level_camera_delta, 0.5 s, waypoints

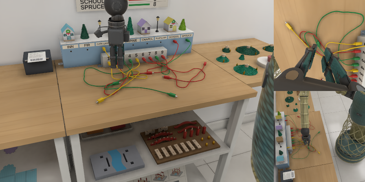R -71 396 905, 1 100 0, 7 0 100, 26. Camera 1299, 1 51 86, 100 -2 0

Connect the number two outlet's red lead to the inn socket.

R545499528500594499500
